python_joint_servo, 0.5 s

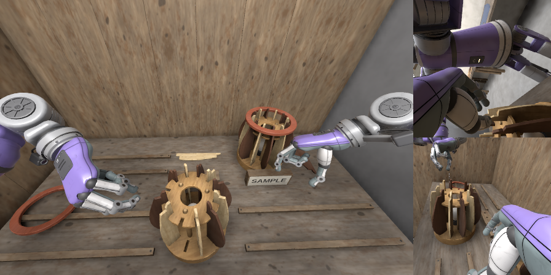R joints 96 80 -80 107 128 -64 -33, 383 -242 225, -32 26 -91, 55 83 5, 45, tips 15 6 121, 15 88 122, 6 43 74, -10 40 66. L joints 75 68 -53 116 141 -85 -129, 320 140 269, 12 -70 -71, 94 30 -15, 16, tips 15 -32 124, 24 -63 126, 6 -62 125, -10 -40 66. Torso joints 478. Base. Camera 148 -4 557, 76 -4 -64, -5 -100 0
right.servo_j([1.673, 1.390, -1.404, 1.870, 2.233, -1.119, -0.571])
right.gripper.move(0.045)
right.move_thumb(0.015, 0.006, 0.121)
right.move_index(0.015, 0.088, 0.122)
right.move_middle(0.006, 0.043, 0.074)
right.move_ring(-0.010, 0.040, 0.066)
left.servo_j([1.310, 1.179, -0.921, 2.021, 2.452, -1.488, -2.246])
left.gripper.move(0.016)
left.move_thumb(0.015, -0.032, 0.124)
left.move_index(0.024, -0.063, 0.126)
left.move_middle(0.006, -0.062, 0.125)
left.move_ring(-0.010, -0.040, 0.066)
torso.move(0.478)
base.move(0.000, 0.000, 0.000)

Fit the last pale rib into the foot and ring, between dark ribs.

right.servo_j([1.672, 1.391, -1.404, 1.870, 2.234, -1.120, -0.573])
right.move_thumb(0.014, 0.006, 0.121)
left.servo_j([1.311, 1.177, -0.922, 2.021, 2.452, -1.488, -2.245])
left.move_ring(-0.010, -0.040, 0.065)
base.move(-0.004, -0.014, 0.042)
